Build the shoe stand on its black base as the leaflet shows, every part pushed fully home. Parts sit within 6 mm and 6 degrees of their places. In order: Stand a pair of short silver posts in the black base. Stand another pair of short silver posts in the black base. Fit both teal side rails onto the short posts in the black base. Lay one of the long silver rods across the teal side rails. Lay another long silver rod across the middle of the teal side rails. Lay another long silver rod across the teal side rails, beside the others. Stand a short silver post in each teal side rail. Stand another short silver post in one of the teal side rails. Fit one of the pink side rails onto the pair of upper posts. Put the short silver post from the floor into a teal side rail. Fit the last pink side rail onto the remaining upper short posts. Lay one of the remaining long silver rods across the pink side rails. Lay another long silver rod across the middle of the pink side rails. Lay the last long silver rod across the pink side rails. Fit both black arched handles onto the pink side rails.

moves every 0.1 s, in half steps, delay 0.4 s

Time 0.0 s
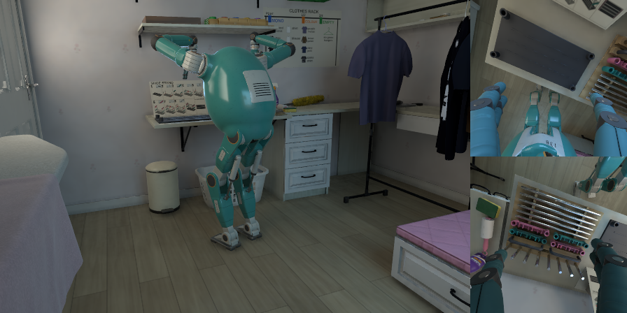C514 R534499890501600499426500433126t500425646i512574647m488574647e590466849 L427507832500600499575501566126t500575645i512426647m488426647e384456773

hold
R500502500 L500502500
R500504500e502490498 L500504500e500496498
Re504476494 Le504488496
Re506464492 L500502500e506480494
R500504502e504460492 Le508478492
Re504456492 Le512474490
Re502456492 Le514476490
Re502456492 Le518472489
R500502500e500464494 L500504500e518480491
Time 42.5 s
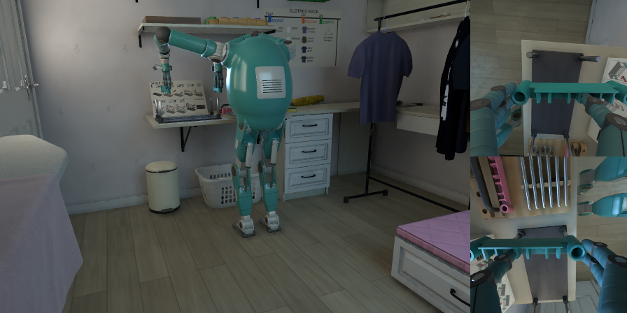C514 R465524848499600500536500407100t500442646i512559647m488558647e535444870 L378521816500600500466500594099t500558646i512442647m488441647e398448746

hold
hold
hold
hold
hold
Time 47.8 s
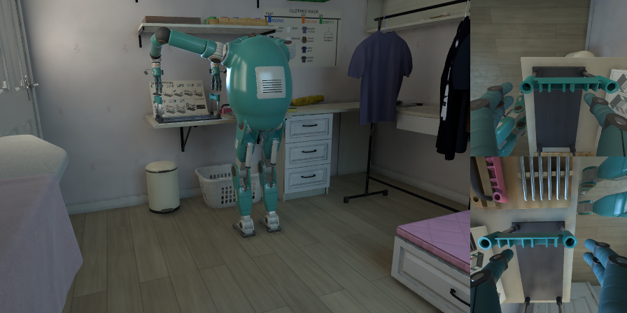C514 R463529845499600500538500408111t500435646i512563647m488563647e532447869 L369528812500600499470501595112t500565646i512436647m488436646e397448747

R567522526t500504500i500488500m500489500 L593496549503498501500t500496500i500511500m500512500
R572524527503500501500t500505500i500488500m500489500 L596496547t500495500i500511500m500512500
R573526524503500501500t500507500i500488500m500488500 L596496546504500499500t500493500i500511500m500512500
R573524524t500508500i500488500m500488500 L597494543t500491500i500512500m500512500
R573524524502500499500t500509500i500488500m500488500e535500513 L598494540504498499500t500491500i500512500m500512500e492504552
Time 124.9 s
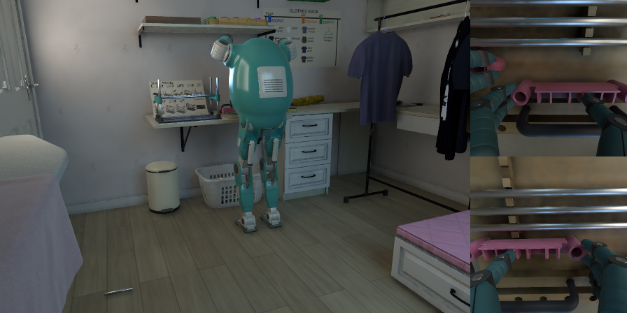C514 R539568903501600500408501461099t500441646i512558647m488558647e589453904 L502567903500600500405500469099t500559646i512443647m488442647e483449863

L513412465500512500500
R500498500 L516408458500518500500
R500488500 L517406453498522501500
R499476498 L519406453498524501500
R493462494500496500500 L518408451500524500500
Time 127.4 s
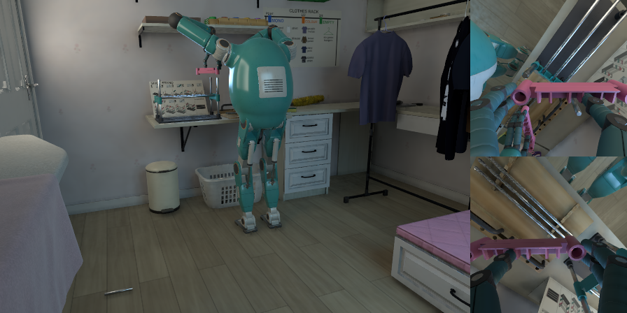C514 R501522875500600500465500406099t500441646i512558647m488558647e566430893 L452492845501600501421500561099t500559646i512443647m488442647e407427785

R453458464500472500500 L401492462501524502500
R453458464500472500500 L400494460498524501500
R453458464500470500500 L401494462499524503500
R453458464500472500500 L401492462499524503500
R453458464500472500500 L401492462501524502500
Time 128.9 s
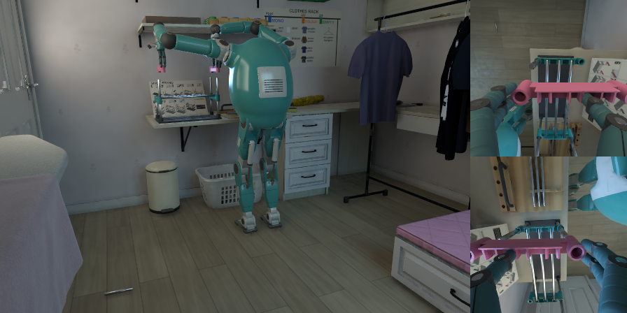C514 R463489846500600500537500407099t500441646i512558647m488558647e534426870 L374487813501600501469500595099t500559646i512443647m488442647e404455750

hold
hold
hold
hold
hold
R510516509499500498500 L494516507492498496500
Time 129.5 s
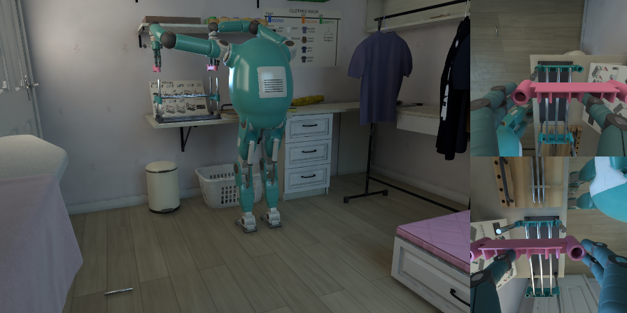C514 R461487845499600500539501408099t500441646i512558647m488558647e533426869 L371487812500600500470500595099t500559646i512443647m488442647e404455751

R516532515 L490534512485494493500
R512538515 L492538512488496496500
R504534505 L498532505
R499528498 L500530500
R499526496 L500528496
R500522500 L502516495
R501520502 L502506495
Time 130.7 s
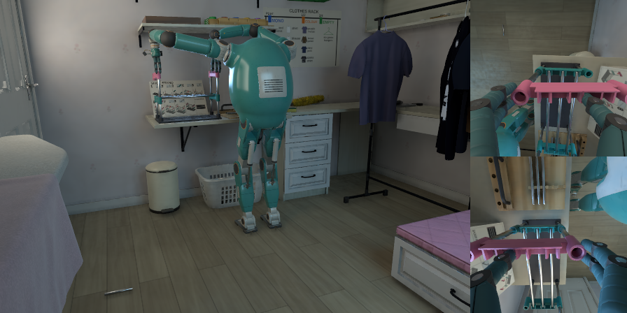C514 R464500847500600500539500408099t500441646i512558647m488558647e533431873 L370498813503600493467508594099t500559646i512443647m488442647e403453753

R499510498 L499516498
R497510499 L497512499
R497512499 L497512499
R499510498499500498500
L500506500
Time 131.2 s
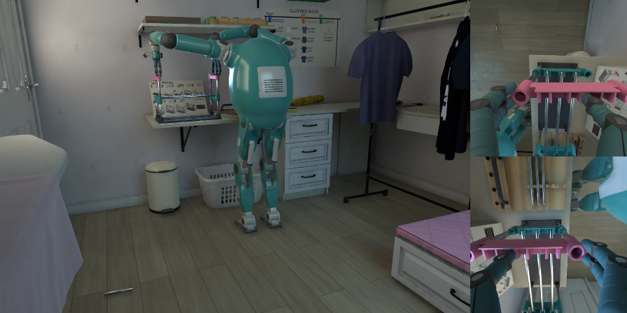C514 R464504847500600500539500408099t500441646i512558647m488558647e533433874 L370502812501600500467500595099t500559646i512443647m488442647e405456748

hold
hold
R500504500t500516501i500487501m500487501 L498502501
R500498500500500500500t500501500i500500501m500500501 L500498500
R500496500t500499500i500502500m500502500 L500496500
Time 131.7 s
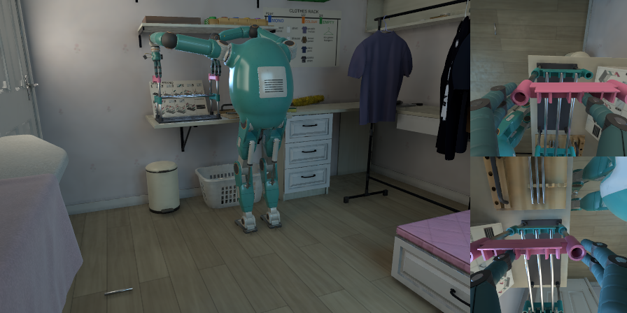C514 R463504846500600500538501408099t500441646i512558647m488557647e532433873 L370504812501600499467501595100t500559646i512443647m488442647e405456748

R500494500t500498500i500503500m500503500 L500494500
R500490500t500497500i500503500m500503500 L501490502
R500484500t500495500i500504500m500504500 L500484500
R500482500t500496500 L500482500e497504503
R500484500t500499500i500501500m500501500 L500484500
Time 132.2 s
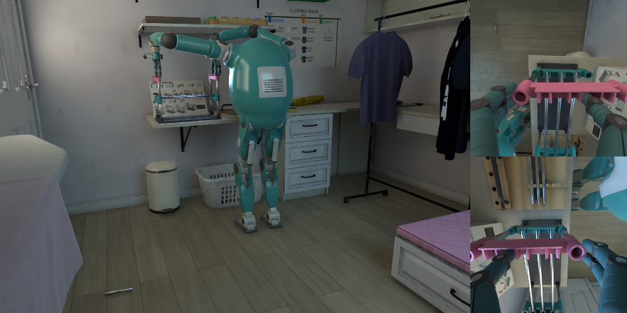C514 R463504846500600501538501408104t500439646i512560647m488560647e533432873 L370503812501600499467501595099t500559646i512443647m488442647e405456748

R500484500 L500484500
R503484501 L500484500
R501476502 L501476502
R500468500 L501466502
R499464498 L500462500
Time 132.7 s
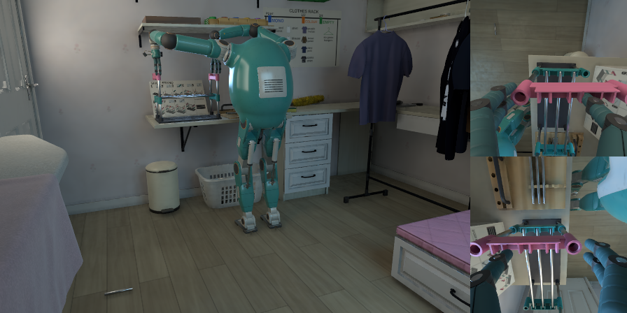C514 R463499846500600500538501408112t500435645i512564647m488564647e533430872 L370499812501600500467501595099t500559646i512443647m488442647e405456749

R501466497 L500466500
R500480500 L500480500
hold
R500500500
hold
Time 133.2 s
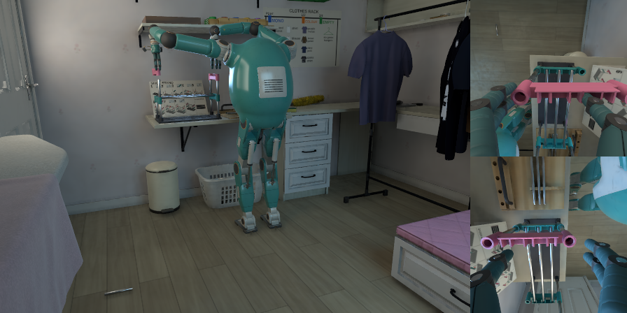C514 R463491846500600501538501408111t500435645i512564647m488564647e534427871 L370490812501600500467500595099t500559646i512443647m488442647e404454750

hold
B498501502
B491505506
B481511513
B472517521
B463522528
B455525532
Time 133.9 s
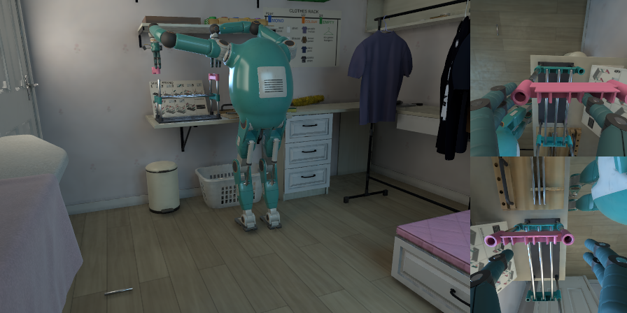C514 R463490846500600500539500408111t500435645i512564647m488564647e534427869 L370490812501600499467501594099t500559646i512443647m488442647e404454748

B450528536
B446531540
B443532542
B442532542
B443531541
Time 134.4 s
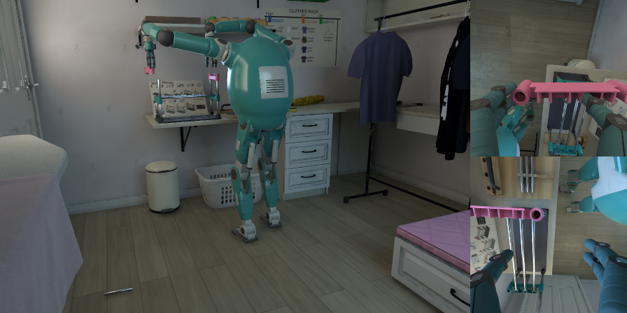C514 R455490817500600500547500412111t500435645i512564647m488564647e522427845 L366490774501600499458501591099t500559646i512443647m488442647e407454711

B446530539
B450528536
L500500504498502500500 B456525532
B464521527
L500498504 B473516521
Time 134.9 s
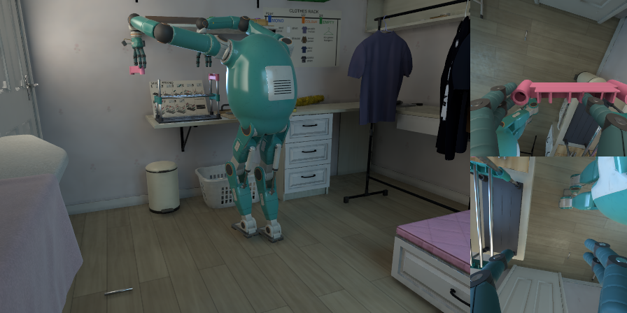C514 R449490769500600501561501420111t500435645i512564647m488564647e511427807 L367490712501600500444500583099t500559646i512443647m488442647e417454657

B482510514
B491505507
B499502504
B504502506
B506505513
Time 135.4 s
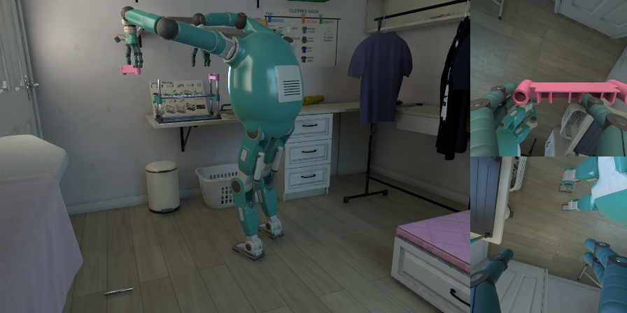C514 R449490737500600501569501427111t500435645i512564647m488564647e507427784 L373490672501600500437501577099t500559646i512443647m488442647e428454626

B508509520
B510512526
B513514532
B515516538
B518518544
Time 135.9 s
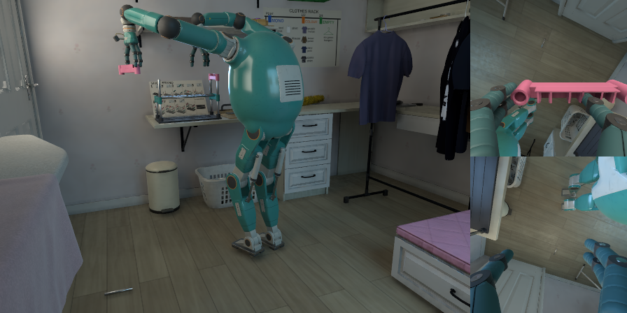C514 R446490734499600500571501430111t500435645i512564647m488564647e501427783 L373489667501600499434501575099t500559646i512443647m488442647e428454622

B520520549
B521523554
B523525559
B525527563
B527529568
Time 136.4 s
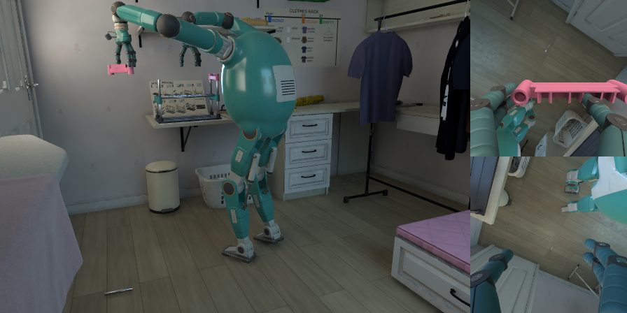C514 R433490722499600500580501440111t500435645i512564647m488564647e478427778 L370489645501600499424501565099t500559646i512443647m488442647e431454607

B528530571
B529532574
B530533577
B531534580
B532535582
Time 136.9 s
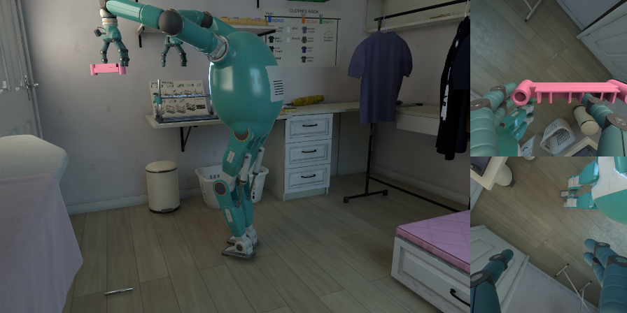C514 R414490697499600500592501461111t500435645i512564647m488564647e444427762 L371489608501600500411501546099t500559646i512443647m488442647e440454585

B533536583
B533537584
B533537585
B532537585
B532536585
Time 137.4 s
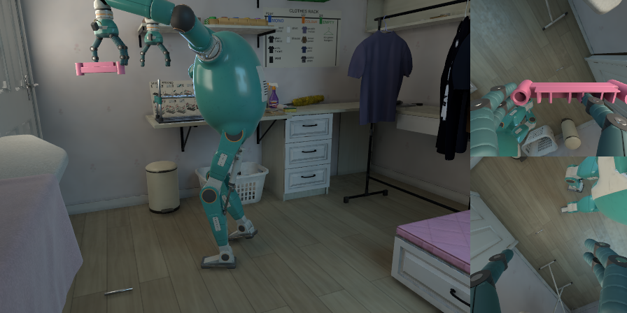C514 R399490662499600500599501490111t500435645i512564647m488564647e408427732 L385489563501600500401501517099t500559646i512443647m488442647e458454562

B532536583
B532535582
B531535580
B531534578
B530532575
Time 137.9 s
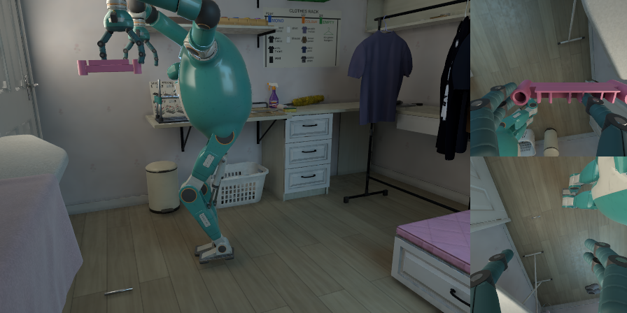C514 R397490620499600500598501522111t500435645i512564647m488564647e383427690 L414490522501600500401501485099t500559646i512443647m488442647e484454544

B528530572
B526529568
B525527564
B524525560
B522523555
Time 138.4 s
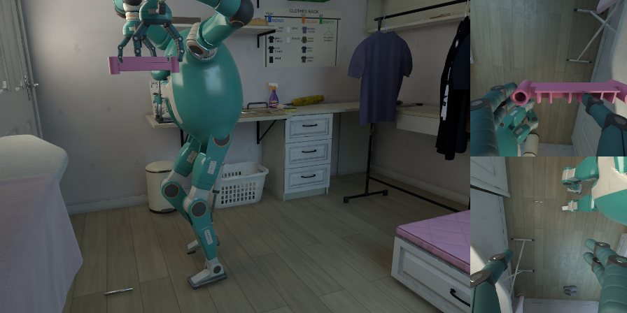C514 R405490583499600500587501550111t500435645i512564647m488564647e372427646 L451490495501600501410501456099t500559646i512443647m488442647e510454536

B520521550
B518519544
B516516539
B514514533
B511511527
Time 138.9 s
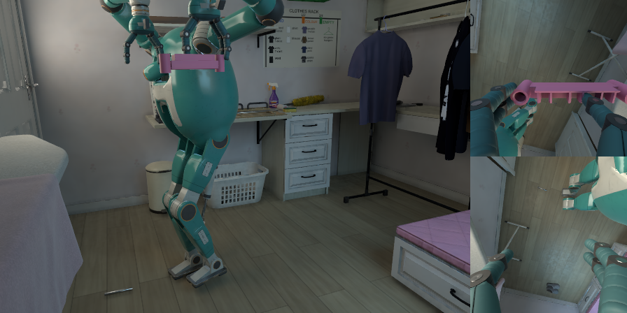C514 R420490557500600500573501568111t500435645i512564647m488564647e372427613 L484490482501600501422501437099t500559646i512443647m488442647e532454536

B509508521
B506506515
B503504509
hold
hold
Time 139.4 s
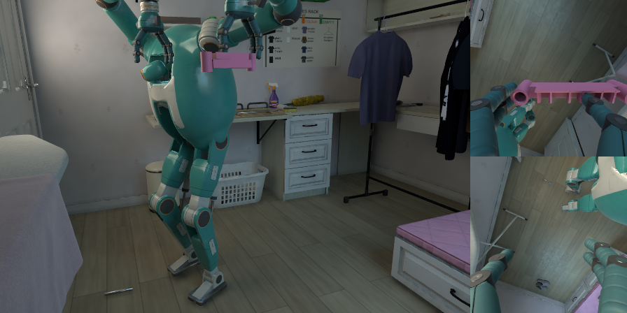C514 R430490544500600500564501577111t500435645i512564647m488564647e376427595 L504490477501600501431501427099t500559646i512443647m488442647e543454537

hold
hold
hold
hold
hold
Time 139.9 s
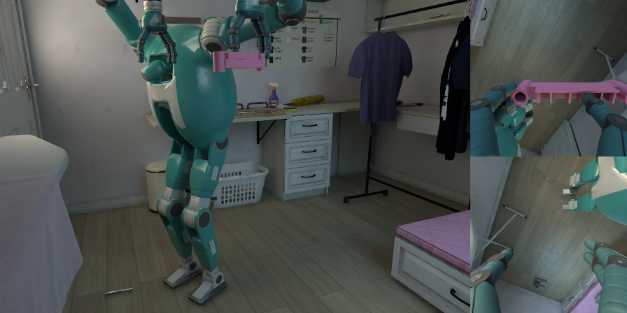C514 R433490542500600499562501579111t500435645i512564647m488564647e376427592 L508490478501600501433501426099t500559646i512443647m488442647e545454537

hold
R487502508t500508500i500494500m500494500
R471506516t500513500i500489500m500489500
R445510526500496500500i500489500m500489500
R425512539500494500500t500507500i500489500m500489500
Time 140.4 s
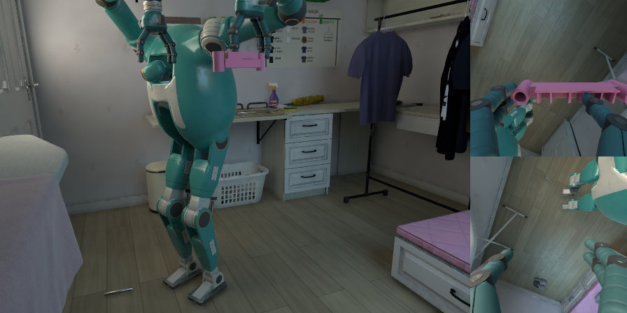C514 R432490542500600499562501579111t500435645i512564647m488564647e376427592 L508490477501600501433501426099t500559646i512443647m488442647e545454537

R412516547500490500500t500504500i500489500m500489500
R405516550500488500500t500504500i500489500m500489500
R403516552502486500500t500506500i500489500m500489500
R403518552502486500500t500508500i500488500m500488500
R403520552500486502500t500508500i500488500m500488500
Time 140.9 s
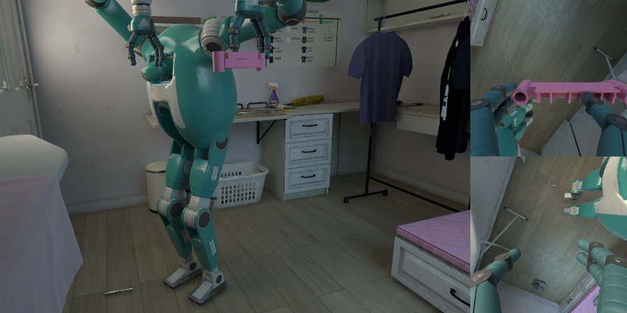C514 R417493551500600499558501581084t500448646i512549647m488549647e359426599 L508490477501600501433501426099t500559646i512443647m488442647e545454537

R403520552500486502500t500508500i500488500m500488500
R403522554502484502500t500509500i500488500m500488500
R406526554502486500500t500512500i500494500m500494500
R410532555502486500500t500512500i500494500m500494500e443522582
R412540555502486502500t500512500i500496500
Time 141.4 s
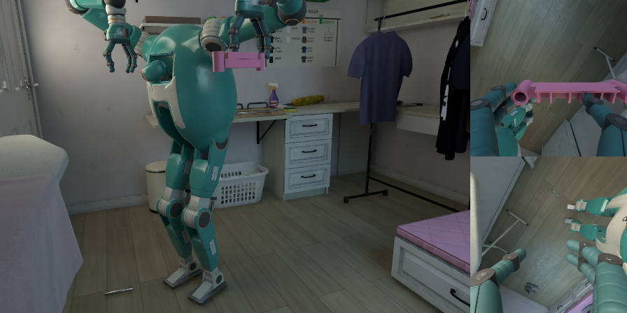C514 R390498565500600499547501588057t500458646i512532647m488532647e336430617 L508490477501600501433501426099t500559646i512443647m488442647e545454537

R416546558500486502500t500503499i500495499m500495499
R420554558500486502500t500510497i500489497m500489497
R428562560502484502500t500503499i500498499m500497499
R436568559502484500500t500510497i500494498m500494498
R444576558500486500500t500499501i500505501m500505501e481536572
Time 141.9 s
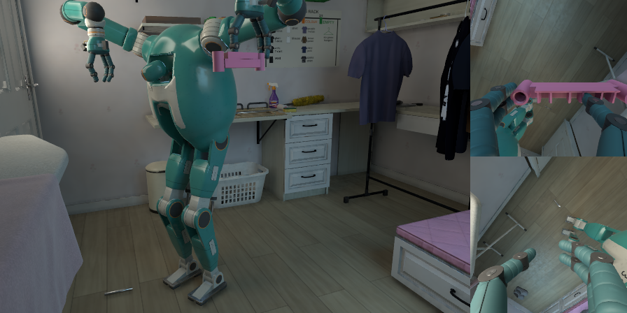C514 R366508580500600499534501594032t500473646i512523647m488523647e320438639 L508490477501600501433501426099t500559646i512443647m488442647e545454537

R453582557500486502500e486534563
R461588555502486502500e488536551
R468592552502486502500t500499501i500502501e489540543
R471596546500486502500e493542533
R475600541500486500500e492544523
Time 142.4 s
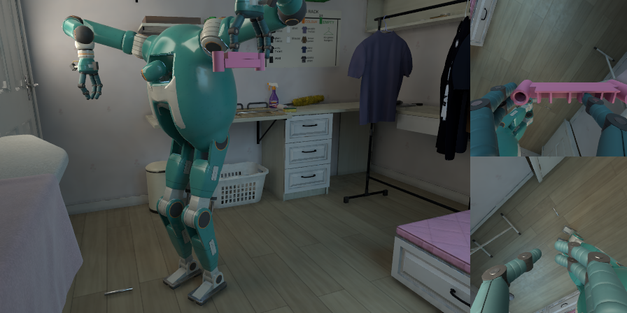C514 R349527596500600499520501598024t500478644i512520646m488519646e313448659 L508490477501600501433501426099t500559646i512443647m488442647e545454537

R478604535500486500500e494546509
R481608529500484502500
R484606524500484502500
R488610522502486500500
R489608517500486500500
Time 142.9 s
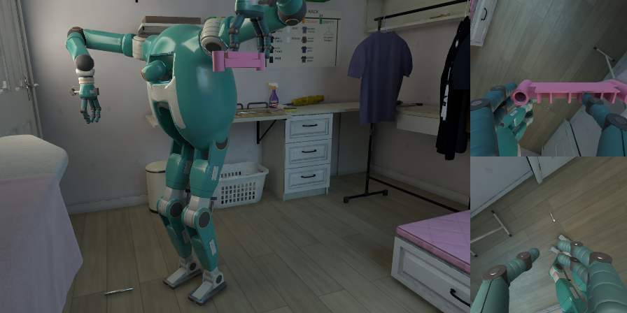C514 R342554608501600500507500600027t500477645i512522647m488522646e311460667 L508490478501600501433501426099t500559646i512443647m488442647e545454537

R492608511500486502500e500562476
R494610509500486502500e503564468
R495610503500486500500e507570469
R498610502500486500500e511574469
R498610502500484502500e515574470
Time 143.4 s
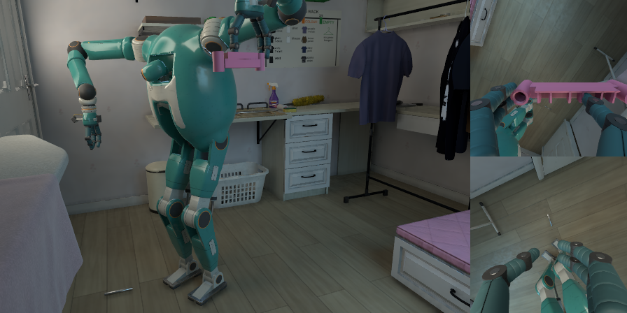C514 R339583613500600500493500600027t500477645i512522647m488522646e310477663 L508490477501600501433501426099t500559646i512443647m488442647e545454537

R500610502500484502500e521576469
R500608500500486500500e527576470
R498608500500488500500e533576471
R500608500498488502500e537578471
R500596500498490502500
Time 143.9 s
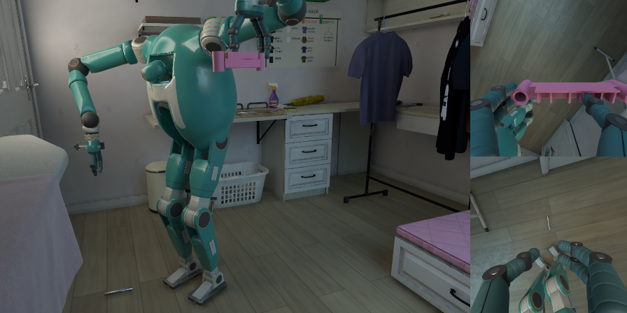C514 R339614613500600500479500598027t500477645i512522647m488522646e314497654 L508490477501600501433501426099t500559646i512443647m488442647e545454537

R498578502
R498550500
R500528500
R498510500
hold
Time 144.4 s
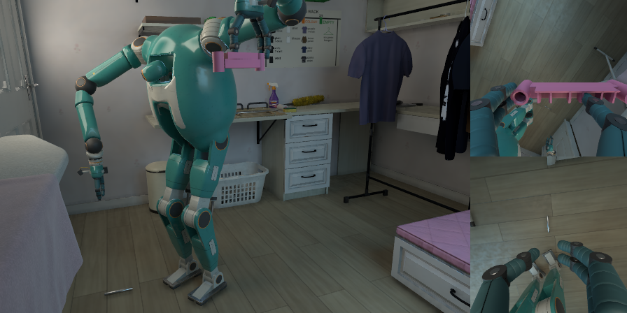C514 R339641613500600500470500595027t500477645i512522647m488522646e324516646 L508490477501600501433501426099t500559646i512443647m488442647e545454537

R502500500
hold
hold
hold
R500504502 L500502500
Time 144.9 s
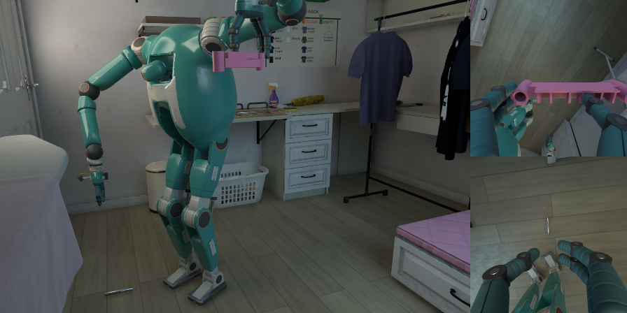C514 R339644613500600500470500595027t500477645i512522647m488522646e326519646 L508490477501600501433501426099t500559646i512443647m488442647e545454537

R503512505502498498500e499510496 L498510498e496508497
R507522507e493520495 L498522498502500498500e495522493
R507530507502500498500e484530498 L498530498e493536491
R502534502e478536499 L498532500e495548493
R500540500e476544498 L500538502500500500500e495558495
R498546502e480550501 L502544500e495562495
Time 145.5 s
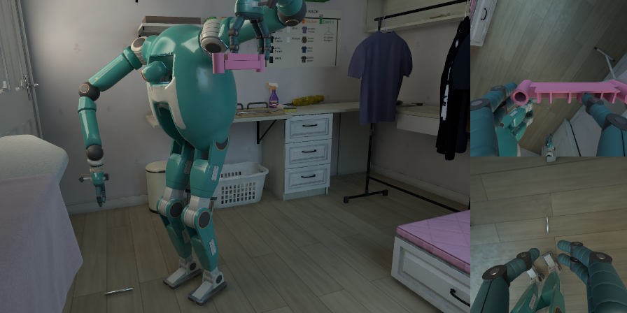C514 R340647615501600501469499595027t500477645i512522647m488522646e326522645 L508492477502600502433502426099t500559646i512443647m488442647e544456537

R496550497500500500500e486554500 L502548500500500500500e496560497
R499546496e486550500 L500546500e496556499
R498542498e484548501 L500542500e496554499
R496538499e483544503 L500538502e496554497
R498538498e488544502 L500538502e496552497
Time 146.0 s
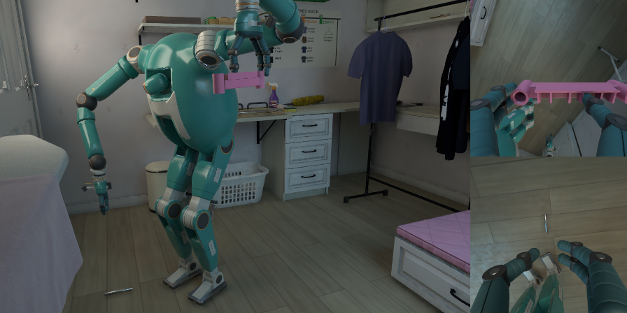C514 R341660616502600502470499595027t500477645i512522647m488522646e321535645 L507504477502600502433503426099t500559646i512443647m488442647e543471536

R499538496e490542500 L502540500e498548500
R498538498500500502500e490542500 L502538500e498546500
R496538497e490542502 L500538500e498546500
R498542500e491544503 L500540500e498546502
R498540498e491542503 L500538500500500502500e498546502
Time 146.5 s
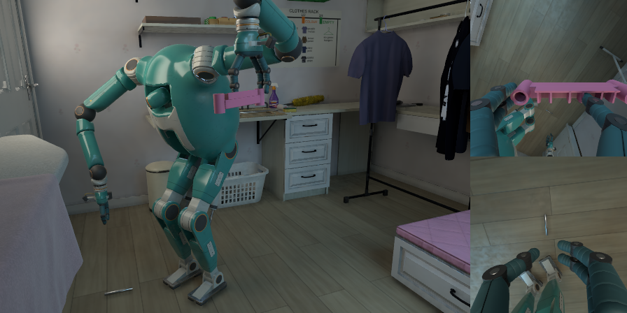C514 R341671615502600502470499595027t500477645i512522647m488522646e317547645 L508516477502600502433503426099t500559646i512443647m488442647e542485535

R498540498498500500500e494542501 L500540500e498546502
R498538498e494540501 L500540500e500542502
R498542500e496542499 L500540500e500540502
R498540500e496542499 L500540500e500542502
R498542498e498542500 L500542500e500542502
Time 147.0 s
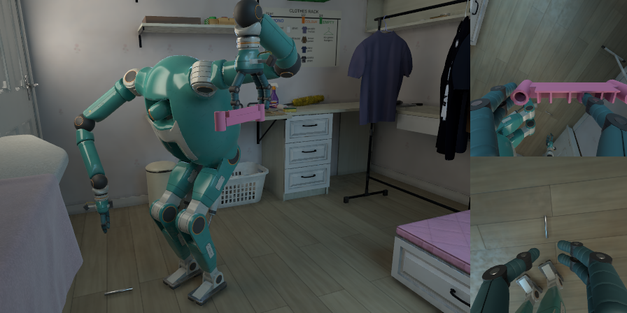C514 R340682614501600501470499595027t500477645i512522647m488522646e315559645 L508527477501600502433502426099t500559646i512443647m488442647e541498535

R500540498e498542500 L500540500e500540502
R500540500e498542500 L500540500e500540502
R498538500500500502500e496540499 L500538500e500540502
R498540500e496542499 L500538500e500542502
R500542500e496542499 L500540500e498544502
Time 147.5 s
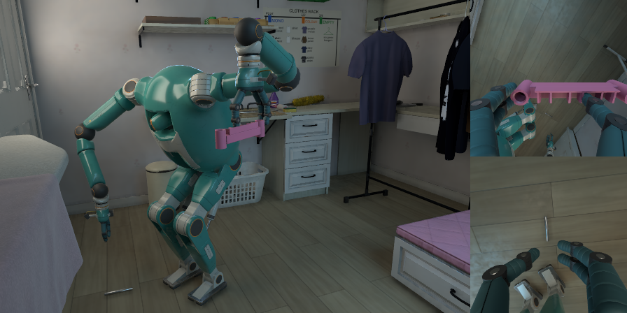C514 R340693614501600501470500595027t500477645i512522647m488522646e314571645 L508538477501600502433502426099t500559646i512443647m488442647e541509536

R500544500e498544500 L500544500e500544502
R500540498e496542499 L500542500e499542504
R500540498e494542499 L500540500498500500500e498542502
R500542498e494544499 L500540500e498544502
R498542500e494544501 L500540500e498542502
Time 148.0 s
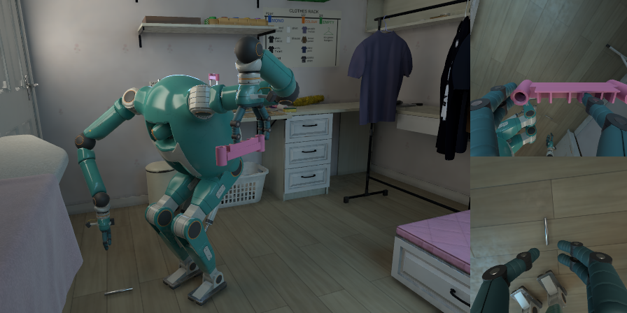C514 R339704614500600501470500595027t500477645i512522647m488522646e313582645 L508549477501600502433502426099t500559646i512443647m488442647e540520536

R498542500e494544501 L500542500e498542502
R498540500e492542501 L500540500e496542501
R500534498e488538500 L500534500e496542499
R500524498e488532502 L500526500e494538499
R498516498e491522503 L500516500500500502500e496526499
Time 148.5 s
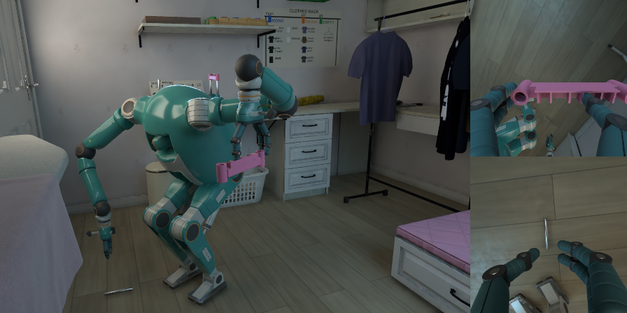C514 R339715614500600501470500595027t500477645i512522647m488522646e312594645 L508560477502600501433502426099t500559646i512443647m488442647e540532537

Re496510501 L502508502
L502502502
hold
R500504500
hold
